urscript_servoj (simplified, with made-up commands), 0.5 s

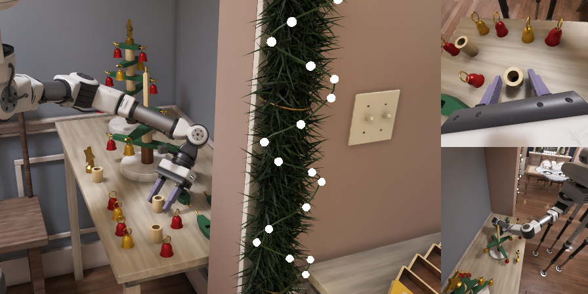R joints -26 77 107 80 64 97 127, 623 -144 26, -69 -1 -72, 0 100 -1, 56. Torso joints 678. Base. Camera -274 -1118 800, 70 59 -41, 66 -75 4
servoj([-0.4601, 1.3482, 1.8710, 1.4025, 1.1155, 1.6876, 2.2117])
rq_move(126)
set_torso([0.678])
set_base([0.000, 0.000, 0.0000])

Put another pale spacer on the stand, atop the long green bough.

servoj([-0.4596, 1.3478, 1.8712, 1.4015, 1.1158, 1.6877, 2.2123])
rq_move(224)
set_base([0.000, 0.000, 0.0001])
